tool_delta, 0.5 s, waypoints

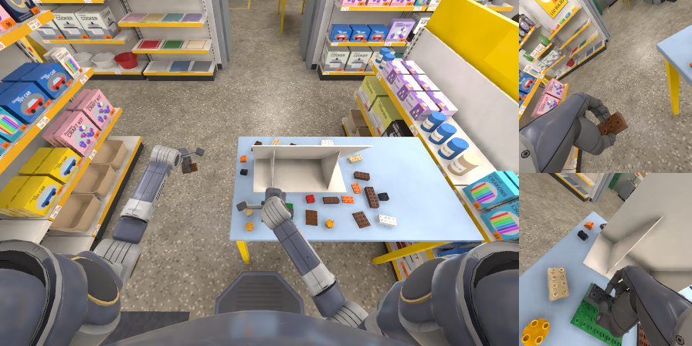R 41 700 311, 0 100 0, 11 0 99, 8, tips 18 31 106, 18 62 108, 6 45 63, -10 43 56, -22 42 51. L -311 670 481, 0 100 -1, 28 -1 -96, 25, tips 15 -27 124, 24 -68 125, 7 -68 125, -10 -43 56, -22 -41 51. Base. Head 0 56. Camera 1514, 0 83 56, 100 0 0

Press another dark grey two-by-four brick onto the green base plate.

R495497516500500500492t500504498i501495497m500500499r500500500l501499500 L500500500499500500485t504465485i497520493m498518493r500500500l500500500 B500500500
